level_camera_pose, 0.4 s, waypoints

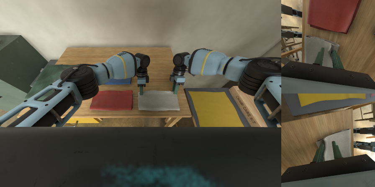R 229 524 356, 1 92 -40, 0 -40 -92, 26. L 5 525 350, 0 94 -35, -1 35 94, 26. Base. Head 0 57. Camera 1353, 0 84 54, 100 0 0
R557631339501592460500460408026 L501631337500594465499535594026 B500500500 E500500

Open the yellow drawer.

R557630351501600493501493400026 L501630349500600496499504600026
